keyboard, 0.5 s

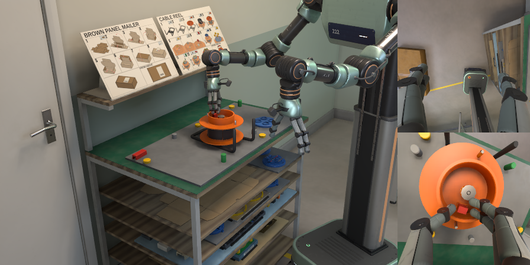R 56 698 1860, 7 97 -23, -36 -19 -91, 25, tips 0 -23 146, 12 18 147, -12 19 147. L 260 584 1256, 0 100 0, -52 0 85, 126, tips 0 75 145, 12 -74 147, -12 -74 147. Base. Camera 853, -1 40 92, 100 4 0

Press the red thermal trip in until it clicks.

R> r2 x1 thumb 0 4 0 index 0 1 0
